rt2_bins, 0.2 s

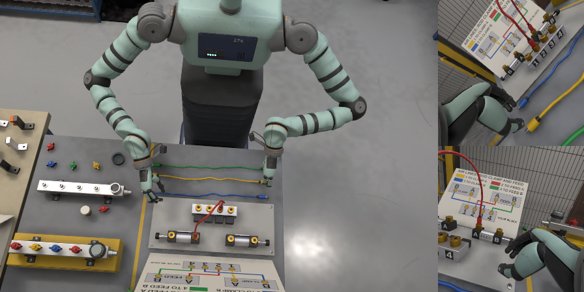R 512 -188 928, 25 53 -81, 97 -20 17, 21, tips 13 23 104, 18 56 106, 3 56 105. L 421 178 925, 4 5 -100, -100 0 -4, 23, tips 13 -21 104, 18 -57 105, 4 -57 105. Base. Camera 859 -43 2120, -42 4 -91, -5 100 6

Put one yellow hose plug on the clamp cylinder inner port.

0 130 126 127 128 128 128 189 128 128 128 128 128 128 128 128 128 125 131 113 136 129 128 181 128 128 128 128 128 128 128 128 128 128 128 128
